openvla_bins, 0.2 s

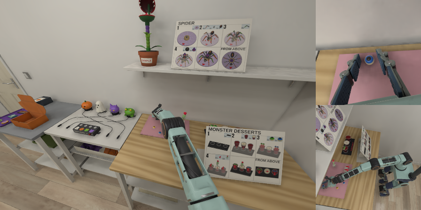R -2 113 1096, 0 20 98, 100 1 -1, 43. Base. Head 5 31. Camera 697, 0 -86 -52

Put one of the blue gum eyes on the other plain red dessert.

128 128 128 128 128 127 38 128 128 128 128 128
